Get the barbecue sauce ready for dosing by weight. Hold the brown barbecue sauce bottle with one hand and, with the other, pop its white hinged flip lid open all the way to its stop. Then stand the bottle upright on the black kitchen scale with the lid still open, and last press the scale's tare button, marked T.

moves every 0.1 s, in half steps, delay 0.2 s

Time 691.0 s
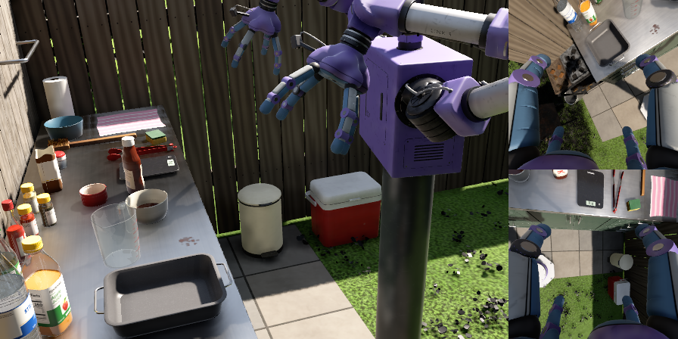C523 R495592721464592517547502588196t500390679i609500679m500609679r391500679 L523586511447582477459499591196t500610679i610500679m500390679r390500679

hold
Lt500491504i495500502m500505502r505500502
Lt500455512i483498507m500517507r517499507
Lt500417508i445496512m499555512r555498512
Lt500392487i433495509m499567509r567497509
Lt500409472i437497502m499563502r563497502
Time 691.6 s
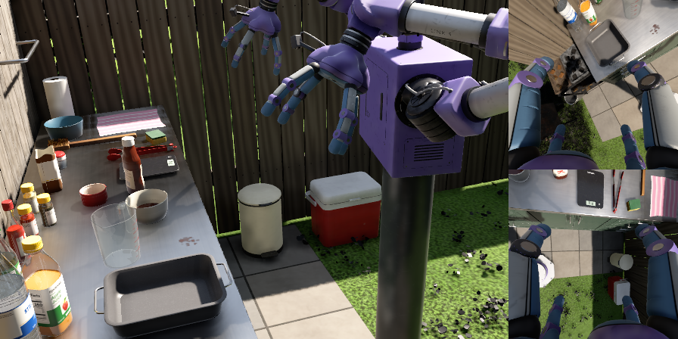C523 R495592721464592517547502588196t500390679i609500679m500609679r391500679 L523586511447582477459499591163t500583688i600499683m500400683r400500683

Li465498498m500536498r536498498
Lt500480487i493499500m500507500r507499500
Lt500494495i500500499m500499500r499500500
Lt500505504i494502491m500505491r504502490
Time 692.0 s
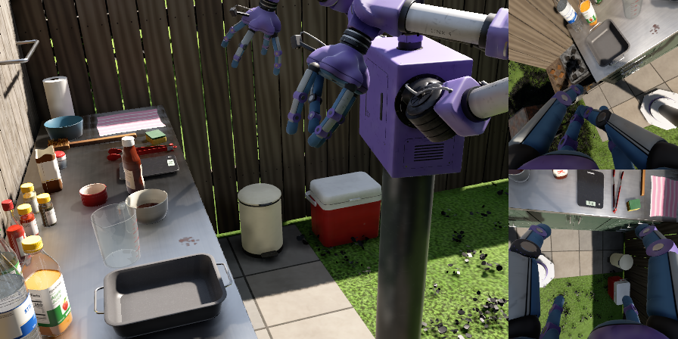C523 R495592721464592517547502588196t500390679i609500679m500609679r391500679 L523586511447582477459499591000t500478665i534495689m499467689r467496689

Lt500510507i492504468m501508468r508503469
Lt500516511i498505451m501503450r500503449
Lt500520512i507503457m501496453r493502455
Lt500523515i511502474m501503467r490501474
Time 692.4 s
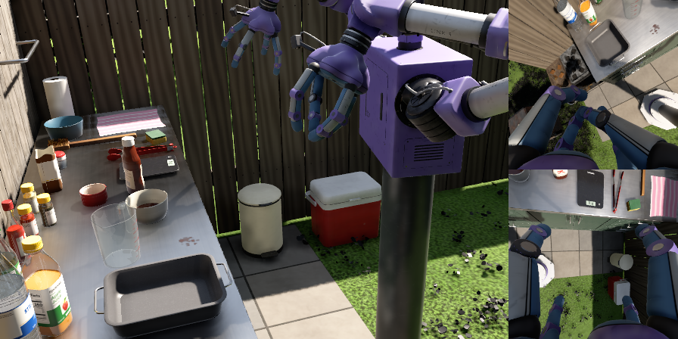C523 R495592721464592517547502588196t500390679i609500679m500609679r391500679 L523586511447582477459499591000t500478665i523498669m499468675r476499670

Lt500511506i505500490m500496487r495500491
Li504500496m500497496r497500497
Rt500501500i499500500m500499500r501500500 Li502500498m500498497
R498502500498500500500t500512500i488500500m500488500r512500500 L494500501504500501500
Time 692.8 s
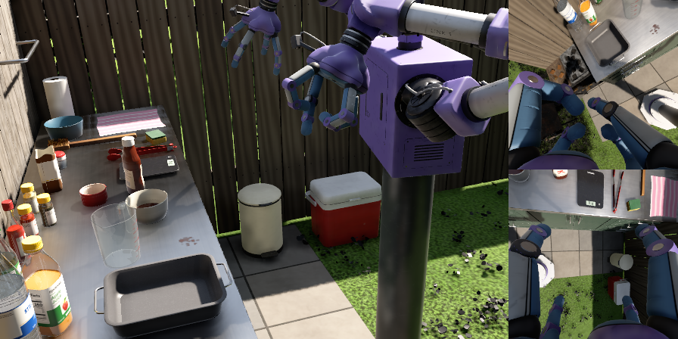C523 R495592721464592517547502588196t500390679i609500679m500609679r391500679 L523586511447582477459499591013t500499678i532500634m500467634r467500633

R492506498496500501500 L485500505510498500500
R486510497494502501500t500506500i499500500m500499500r501500500 L470500506516496499500
R484512501490502500500t500504501i492500502m500492502r508500502 L461498510523496499500
R480514498488502500500t500499500i497500500m500497500r503500500 L452500513529496498500
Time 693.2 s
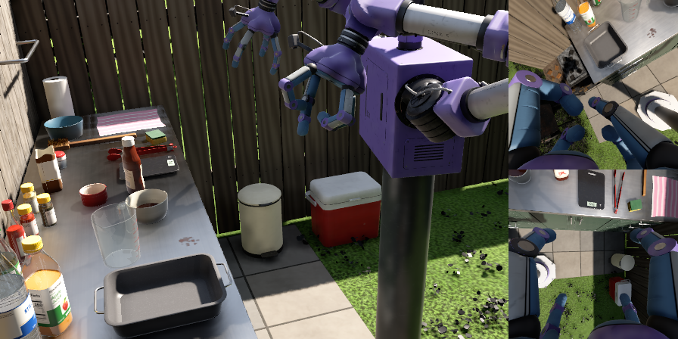C523 R494593721464592515548504588177t500401679i598500679m500598679r402500679 L521586512447583481458494590015t500500679i534500632m500466632r466500632

R475518495487502501500t500500499i498500499m500498499r502500499 L442502515535494499500
R474522499485504501500t500500499i501500499m500501499r499500499 L439500516537494499500
R470524496482504500500t500512502i485500502m500485502r515500502 L439500516536494501500
R465526493480504500500t500501500i500500499m500500499r500500499 L440502514536494501500
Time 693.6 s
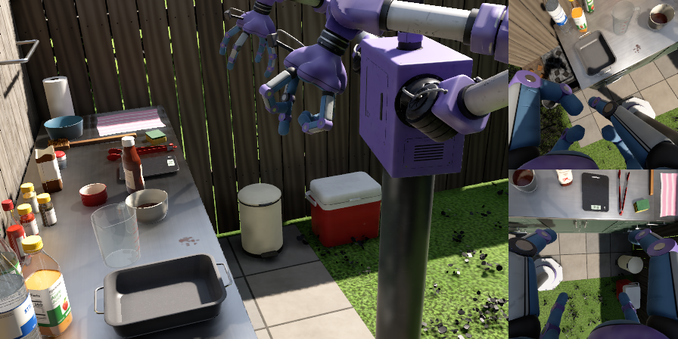C523 R489597720464593508549512586176t500401679i597500679m500597679r403500679 L510586515449586497454475585015t500500679i534500632m500466632r466500632

R464528495479504502500t500506501i490500501m500490501r510500501 L439502516536494501500
R465526493481504502500t500495498i508500498m500508498r492500498 L440504514539492500500
R463528492479504502500t500497499 L442504515537492499500
R464528497479504502500 L444502515536492501500
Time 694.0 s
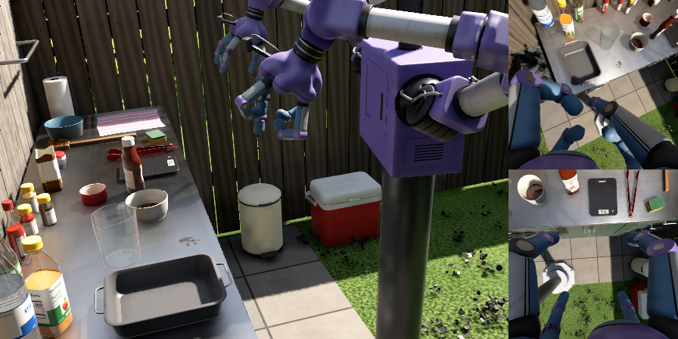C523 R482602718464593495552524582163t500408680i590500680m500590680r410500680 L497587519448584518450454573015t500500679i534500632m500466632r466500632

R463528492479504502500 L446502513536492501500
R463528492479504502500 L447504511536492501500
R463530492480504500500 L449506510536492501500
R463530492480504500500 L449506510538492504500
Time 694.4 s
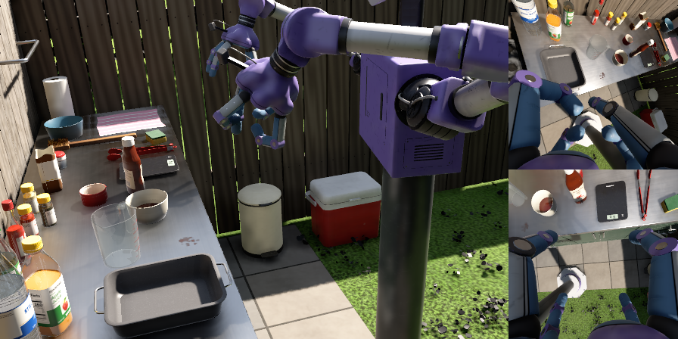C523 R474608716463591482554537576173t500404679i596500679m500596679r404500679 L486587522447577536446436555015t500500679i534500632m500466632r466500632

R461528492480506500500 L451504510536490503500
R461528492481506502500 L453504509536490501500
R463530492481504502500 L455504509536490501500
R463530492480504500500 L458506508536490501500
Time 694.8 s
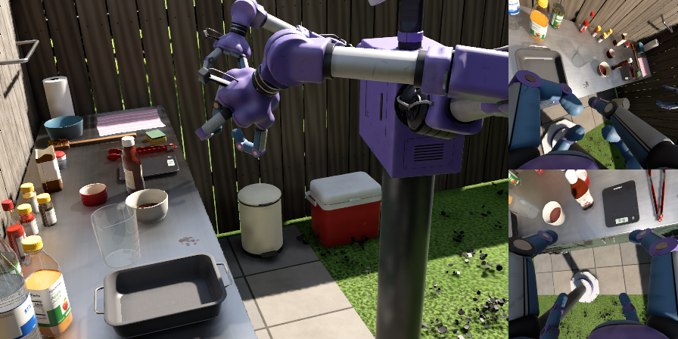C523 R466614714463588469557548567173t500404679i597500679m500597679r403500679 L475588524443564552444424532015t500500679i534500632m500466632r466500632

R459528490480506500500 L458506506536488501500
R459530492480506500500 L462504504536488501500
R461530490479506502500 L465504503536488503500
R459530490479504502500 L467504501536488503500
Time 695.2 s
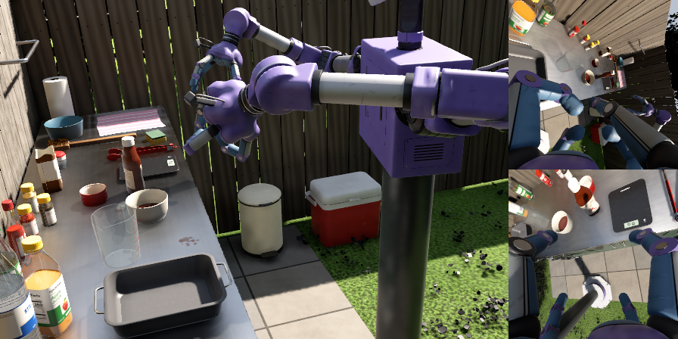C523 R458620712461582458559557557173t500404679i597500679m500597679r403500679 L466589526438548562443418507015t500500679i534500632m500466632r466500632

R459530490480504500500 L469502502534488503500
R459530490480506500500 L469502500535486501500
R459530490480506500500 L473504501535486501500
R459530490480506500500 L478502499536486503500
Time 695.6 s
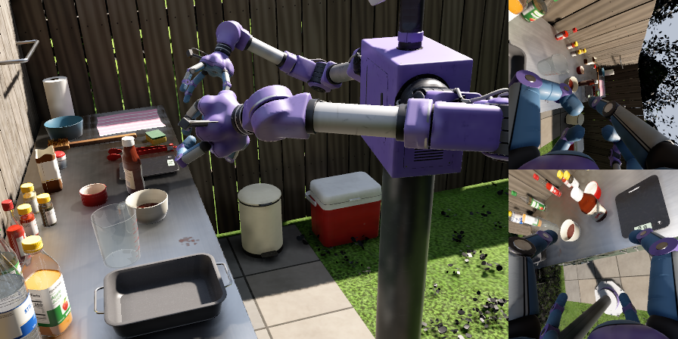C523 R450627709460575447561565546173t500404679i597500679m500597679r403500679 L459589526432530567445419480015t500500679i534500632m500466632r466500632

R458530487482506500500 L476504497536486503500
R458530487482506500500 L478502498535486501500
R460528488482506500500 L482500496533486501500
R463526490482506498500 L484500497529488500500
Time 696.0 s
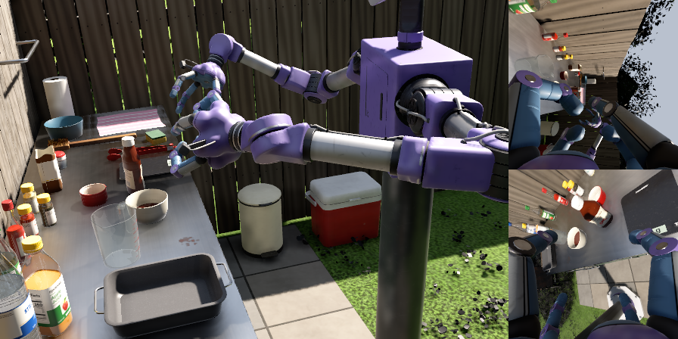C523 R441633706458567438563570533173t500404679i597500679m500597679r403500679 L454589526425511565450427455015t500500679i534500632m500466632r466500632

R471522492486504499500 L489500496524490501500
R475518493490504500500 L491500496520492502500
R477516491490504500500 L493502494518492502500
R473518490488504500500 L491504492521490498500
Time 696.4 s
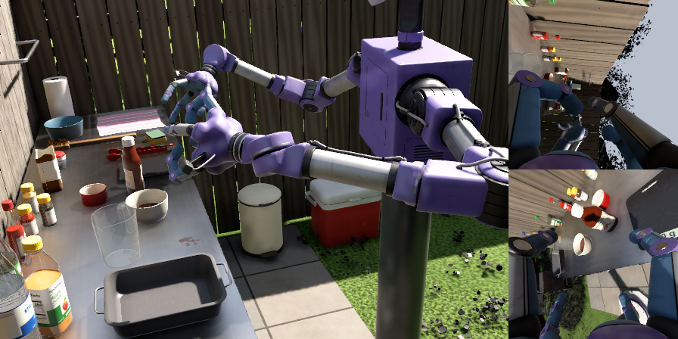C523 R434638704457559432564573523173t500404679i597500679m500597679r403500679 L451588525420499560454437437015t500500679i534500632m500466632r466500632

R466526489484504499500 L491504492527486497500
R458530485482506500500 L490504490531484496500
R455532482480508500500 L488504489533484497500
R454530484480508498500 L488504487533482497500
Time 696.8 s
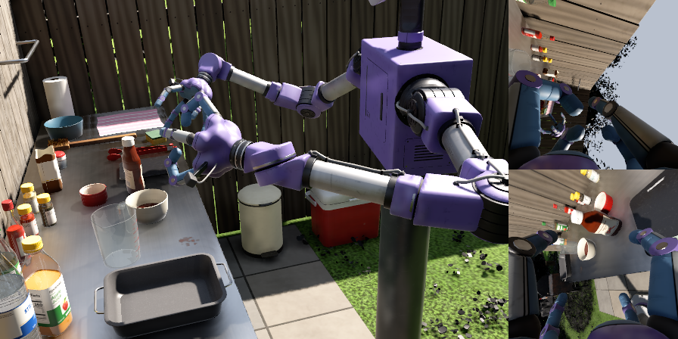C523 R427642702455553427566574513173t500404679i597500679m500597679r403500679 L448589523415490552459450424015t500500679i534500632m500466632r466500632

R455532482480506498500 L484506489533482497500
R455532482480506498500 L484506490534484495500
R455532482480508498500 L481508492534486493500
R457530483482508498500 L478512496537486489500
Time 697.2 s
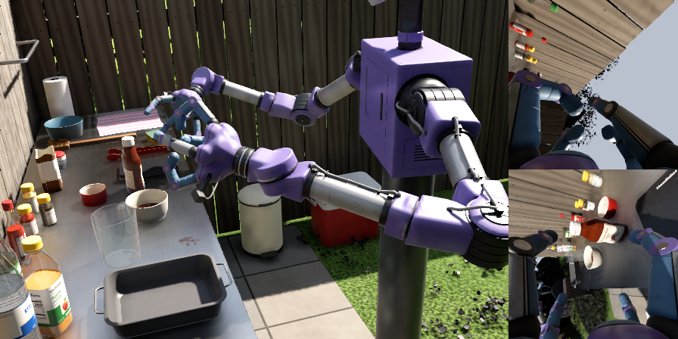C523 R418648697453542422567574499173t500404679i597500679m500597679r403500679 L446589520409481538469471410015t500500679i534500632m500466632r466500632

R461528482482508498500 L478514498535486489500
R464526484484506499500 L480512500533486488500
R468524485486506499500 L477512501533488486500
R472518488490506500500 L476512505531490486500
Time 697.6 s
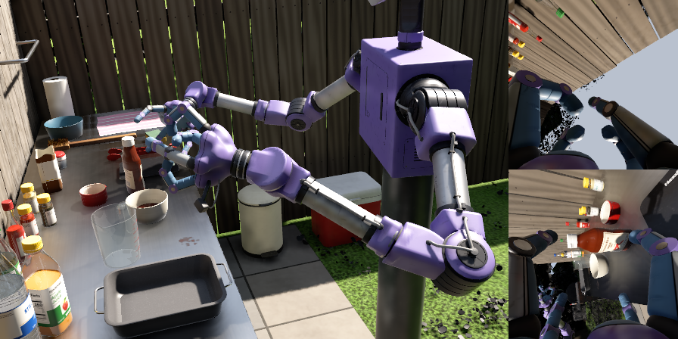C523 R409654693450532420568572486173t500404679i597500679m500597679r403500679 L441592518405479523477496403015t500500679i534500632m500466632r466500632

R478516489490504498500 L479512504525490487500
R482512490492504498500 L483510505520492490500
R487510493494504499500 L487508503514494493500
R493506496 L493504503509498496500
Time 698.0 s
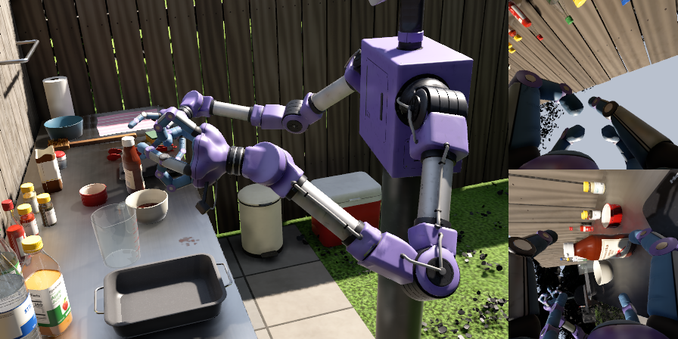C523 R403658691448526419569569478173t500404679i597500679m500597679r403500679 L437594519402484512485519403015t500500679i534500632m500466632r466500632

hold
hold
hold
hold
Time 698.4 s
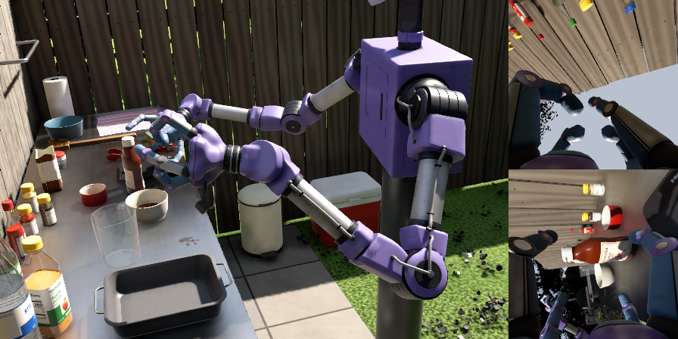C523 R402659690447524419569569476173t500404679i597500679m500597679r403500679 L435595519401486510487525404015t500500679i534500632m500466632r466500632

R491508492t500508500i494500500m500494500r506500500
R483516482t500514500i488500500m500488500r512500500
R472528470i488500500m500488500r512500500
R465534462i495500500m500495500r505500500
R460538455500502500500i495500500m500495500r505500500
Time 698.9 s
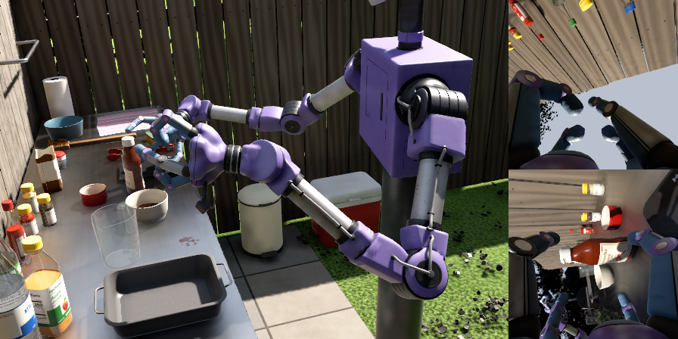C523 R400661688447524419569569476161t500411679i591500679m500591679r409500679 L435595519401486510487525404015t500500679i534500632m500466632r466500632

R458540455t500497501i490500501m500490501r510500501
R462534455t500497500i497500500m500497500r503500500
R468526459t500502500
R478518469t500509500i490500500m500490500r510500500
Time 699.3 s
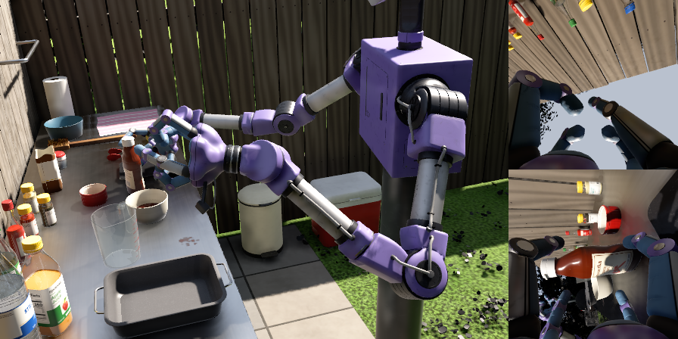C523 R392668679446524419568569475146t500417679i582500679m500582679r418500679 L435595519401486510487525404015t500500679i534500632m500466632r466500632

R484512478t500503500i501500500m500501500r499500500
R492506490
hold
hold
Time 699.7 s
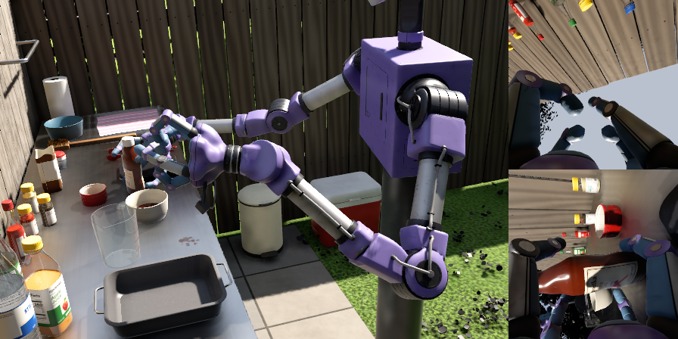C523 R387673672446524419568569475135t500421679i576500679m500576679r424500679 L435595519401486510487525404015t500500679i534500632m500466632r466500632

hold
Rt500505500i494500500m500494500r506500500
Rt500511500i488500500m500488500r512500500
Rt500511500
Rt500508500i488500500m500488500r512500500
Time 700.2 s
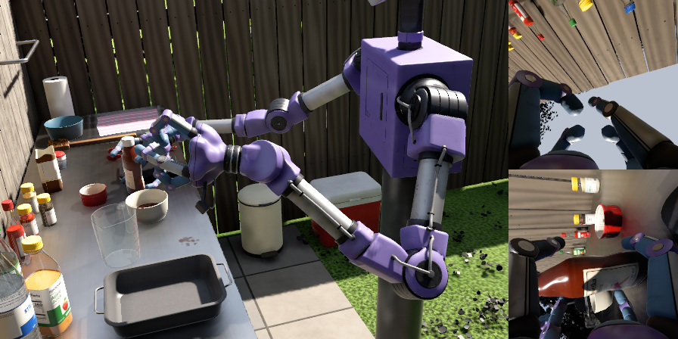C523 R387673672446524419568569475141t500420679i580500679m500580679r420500679 L435595519401486510487525404015t500500679i534500632m500466632r466500632

Rt500509500i488500500m500488500r512500500
Rt500511500i488500500m500488500r512500500
Rt500512500i501500500m500493500r512500500
Rt500512500m501501500r512500500
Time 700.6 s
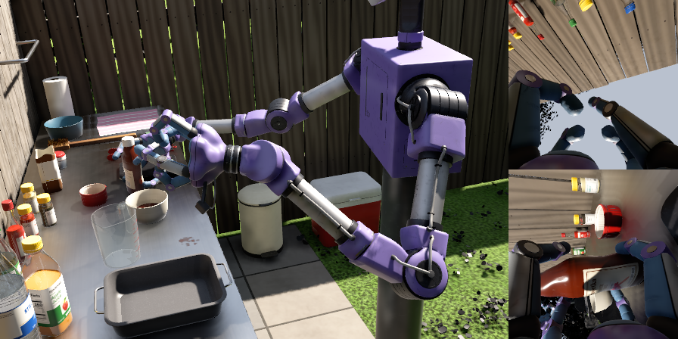C523 R387673672446524419568569475114t500432679i567500679m500566679r435500679 L435595519401486510487525404015t500500679i534500632m500466632r466500632

Rt500513499r499500499
Rt500504498i489501498m500491498r507500498
R500502500t500511496i476501496m500474494r521498494
Rt500518493i465500491m501461488r535498488
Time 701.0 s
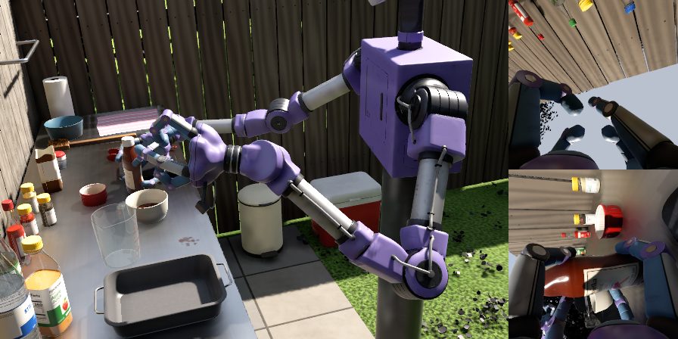C523 R387673672446524419568569475100t500445679i568499679m500565679r442501680 L435595519401486510487525404015t500500679i534500632m500466632r466500632

Rt500521493i466502490m502462488r536498487
Ri469506491m505466489r532497488
Rt500516496i473506491m504471490r524499491
Rt500512498i482504495m504484495r511500498
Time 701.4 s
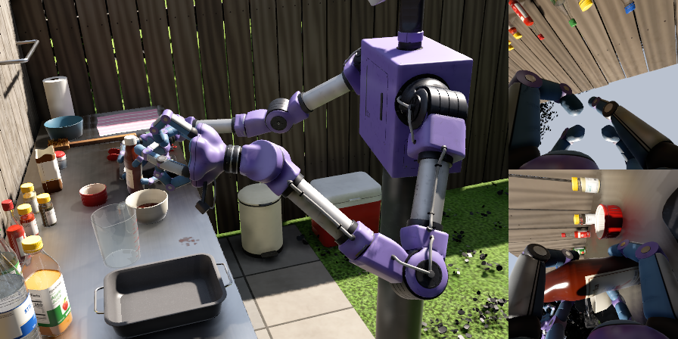C523 R387673672446524419568569475071t500458674i549494676m496549676r459501674 L435595519401486510487525404015t500500679i534500632m500466632r466500632

Rt500510499i487501497m501489498r508501500
Rt500508499i489502497m502489498r507500500
Rt500507499i488502497m502488497r508500499
R500500500t500507499i488502496m503488496r507500498
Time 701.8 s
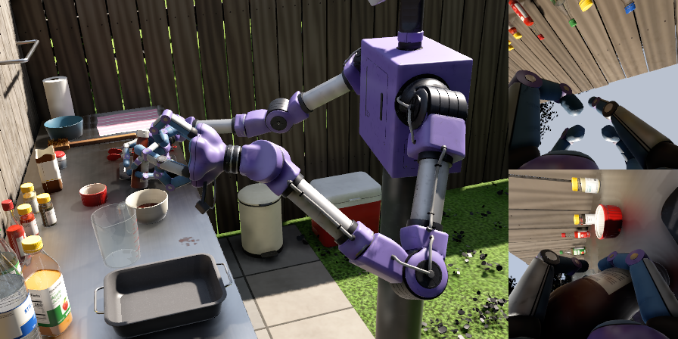C523 R387673672446524419568569475028t500476670i526498669m498524669r483500667 L435595519401486510487525404015t500500679i534500632m500466632r466500632

Rt500497502i497502500m503497499r497500503
Rt500475508i519503507m503520506r471500511
Rt500457509i538503509m504541508r452500513
Ri536502508m503539508r451500509
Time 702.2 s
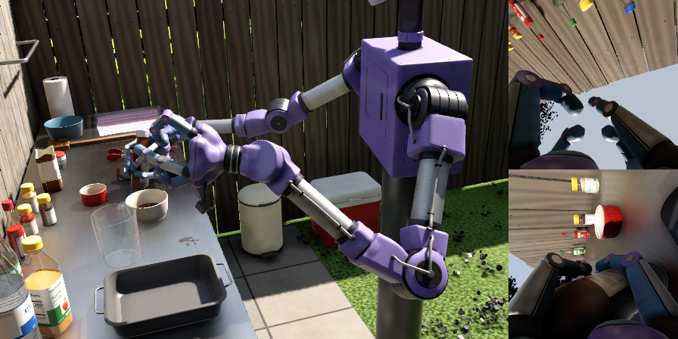C523 R387673672446524419568569475018t500483670i522497670m496520670r490500666 L435595519401486510487525404015t500500679i534500632m500466632r466500632

Rt500474502i529500503m501532503r467500503
hold
Rm500507500r494500500
hold
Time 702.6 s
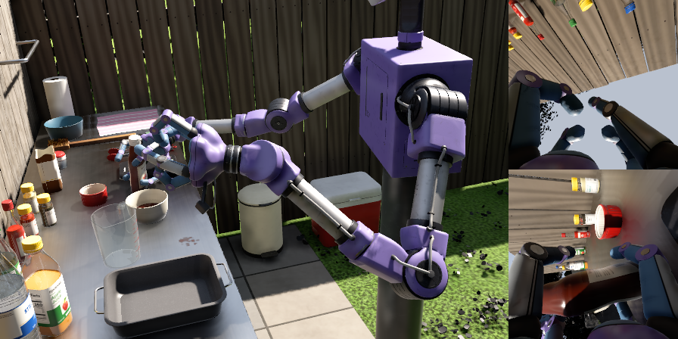C523 R387673672446524419568569475101t500440679i559500679m500560679r439500679 L435595519401486510487525404015t500500679i534500632m500466632r466500632

hold
hold
hold
hold
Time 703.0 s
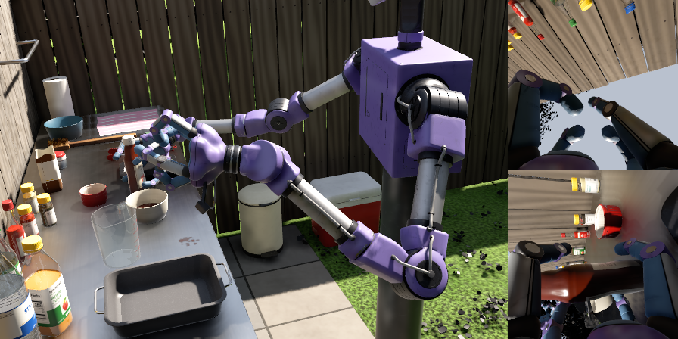C523 R387673672446524419568569475114t500433679i566500679m500567679r433500679 L435595519401486510487525404015t500500679i534500632m500466632r466500632

hold
hold
hold
hold
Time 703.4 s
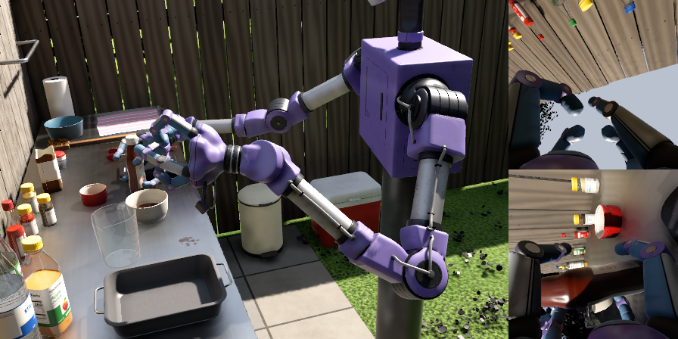C523 R387673672446524419568569475114t500433679i566500679m500567679r433500679 L435595519401486510487525404015t500500679i534500632m500466632r466500632

hold
hold
hold
hold
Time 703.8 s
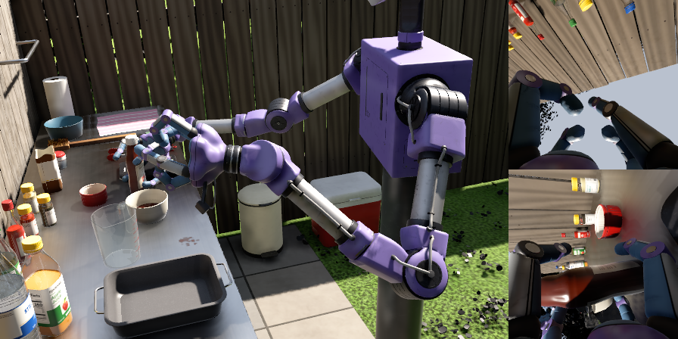C523 R387673672446524419568569475114t500433679i566500679m500567679r433500679 L435595519401486510487525404015t500500679i534500632m500466632r466500632

hold
hold
hold
hold
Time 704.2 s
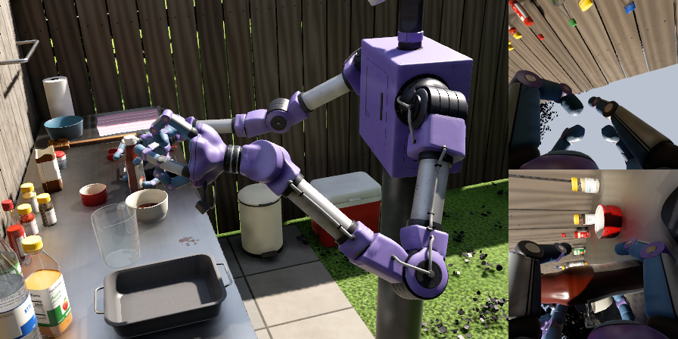C523 R387673672446524419568569475114t500433679i566500679m500567679r433500679 L435595519401486510487525404015t500500679i534500632m500466632r466500632

hold
hold
hold
hold
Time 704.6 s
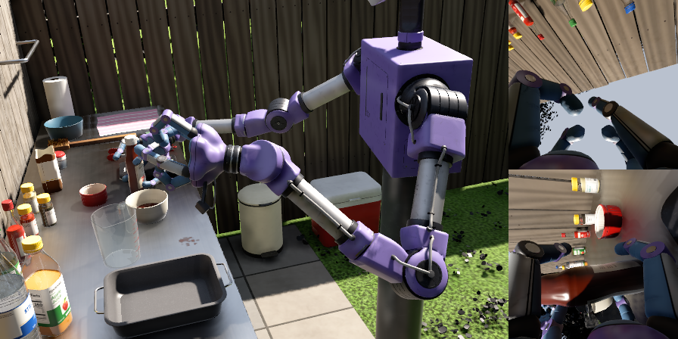C523 R387673672446524419568569475114t500433679i566500679m500567679r433500679 L435595519401486510487525404015t500500679i534500632m500466632r466500632

hold
R504502509500496500500
R509502516500492500500
R510502520500492500500
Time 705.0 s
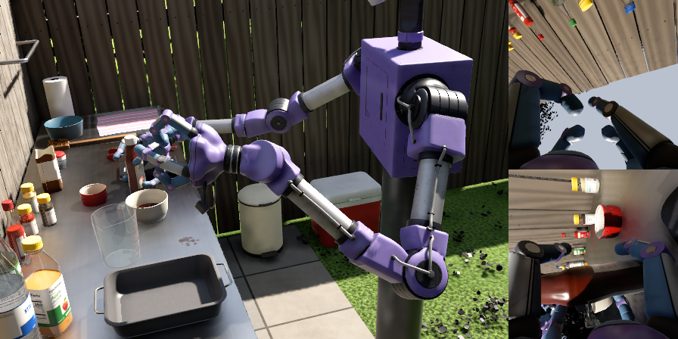C523 R387673672446524419568569475114t500433679i566500679m500567679r433500679 L435595519401486510487525404015t500500679i534500632m500466632r466500632

R511502517500494500500
R506500511500496500500
hold
hold
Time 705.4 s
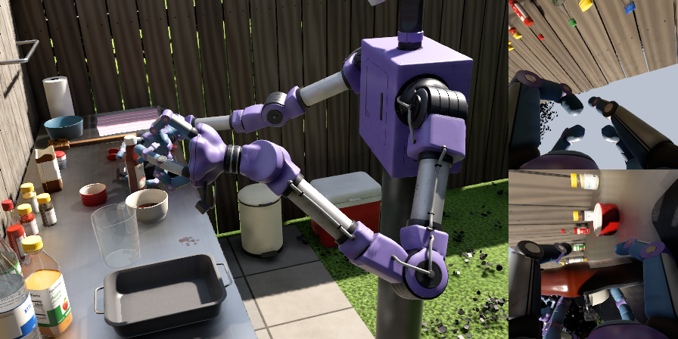C523 R389674676450524417569569478114t500433679i566500679m500567679r433500679 L435595519401486510487525404015t500500679i534500632m500466632r466500632

R502502498
hold
hold
hold
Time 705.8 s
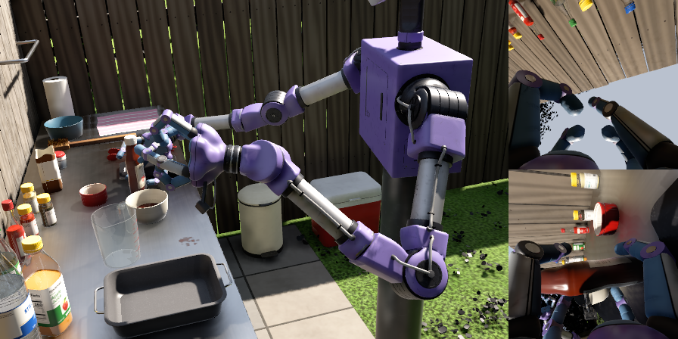C523 R389673676451524416570569479114t500433679i566500679m500567679r433500679 L435595519401486510487525404015t500500679i534500632m500466632r466500632

Rt500512500i488500500m500488500r512500500
hold
Rt500512500i488500500m500488500r512500500
Rt500513500i488500500m500487500r513500500
Rt500512500i488500500m500487500r513500500
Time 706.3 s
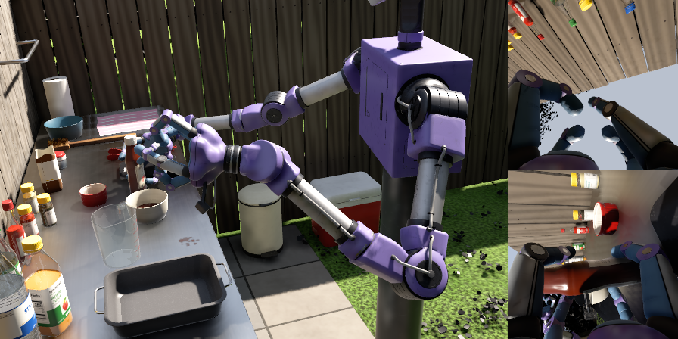C523 R389673676451524416570569479094t500444679i557500679m500558679r443500679 L435595519401486510487525404015t500500679i534500632m500466632r466500632

Rt500513500i500500499m500487500r501500500
Rt500506500i503501499
Rt500508496i485501495m500487495r517499494
Rt500515493i470501490m501475489r532499489
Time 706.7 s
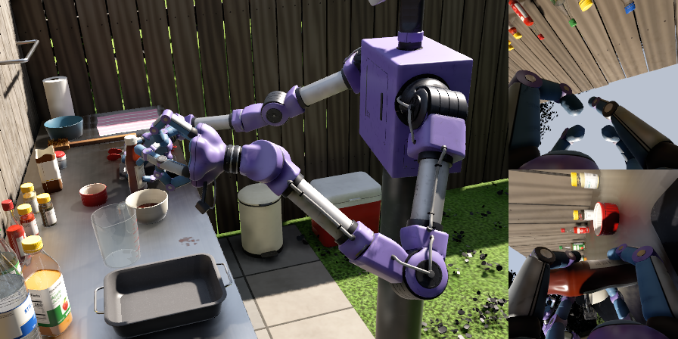C523 R389673676451524416569569479072t500456680i551499679m499547680r448501680 L435595519401486510487525404015t500500679i534500632m500466632r466500632

Rt500522489i463501485m501467483r540499483
Ri469503488m503469486
Ri476506490m505471487r531493486
Ri477508490m506472487r531491486
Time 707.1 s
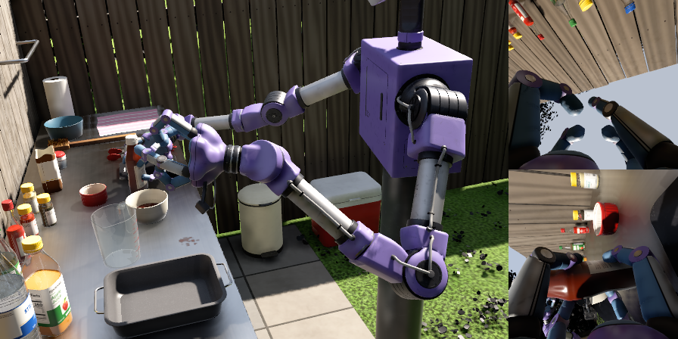C523 R389673676451524416570569479062t500460677i541495676m496541677r455505678 L435595519401486510487525404015t500500679i534500632m500466632r466500632

Ri477509490
Rr531490486
R498498500i477510490r531489486 L500500502
R498482500 L496502511503502495500
R500462498i477511490m507472487r531487486 L489506524506502489500
R501432496 L483508541510504482500
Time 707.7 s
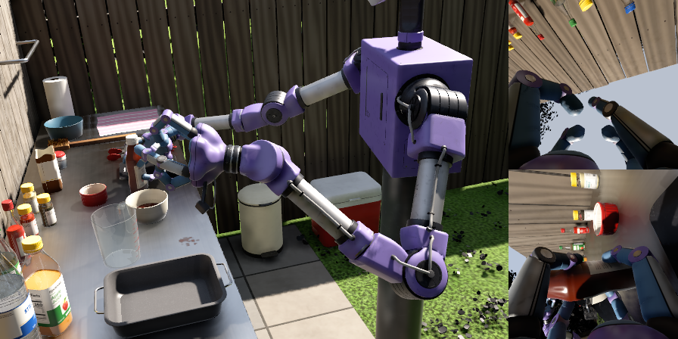C523 R389673676451524416570569479061t500461676i540495676m496541677r456505678 L435595519401486510487525404015t500500679i534500632m500466632r466500632

R500416490t499518493i477512490r531486486 L478508557511506476500
R500420459500504500500 L471510570512510470500
R503436425500506500500t499518493i477513490m508471487r531484486 L467510579515512468500
R507454399498508502500 L466510585513512466500
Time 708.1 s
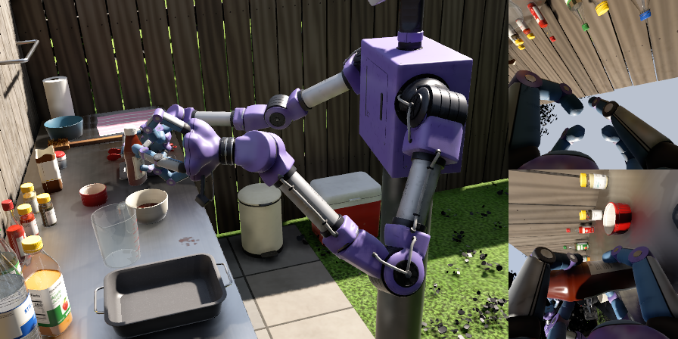C523 R389662675451524416570569479061t500461676i540496676m496541677r456505678 L432597527401498513487532406015t500500679i534500632m500466632r466500632

R506464393498508502500i477514490m509471487r531483486 L464510586512512464500
R509472389500508502500 L463510588512512464500
R507472389500508502500t499517492i477515489r531482485 L463508590510514463500
R507474389500508500500 L466506593508514463500
